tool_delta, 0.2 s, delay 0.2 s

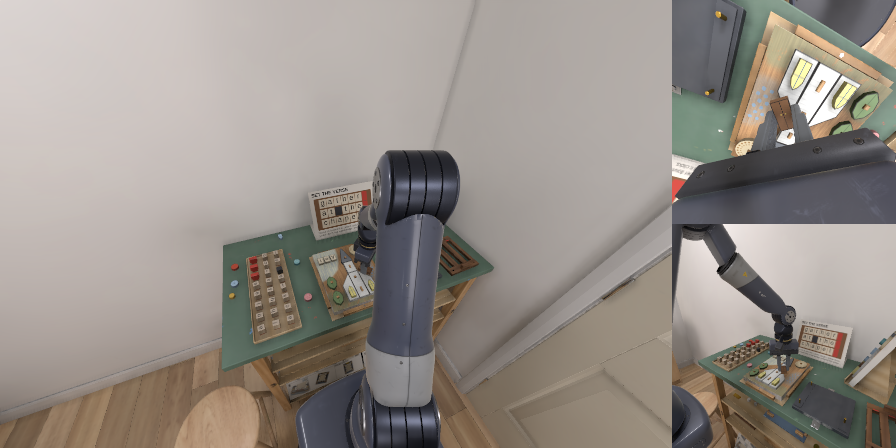R 103 626 494, 0 100 0, -47 0 -88, 23. Base. Camera 702, 0 65 76, 100 0 0

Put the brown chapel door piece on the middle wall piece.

R505523501500500535477 B500500500
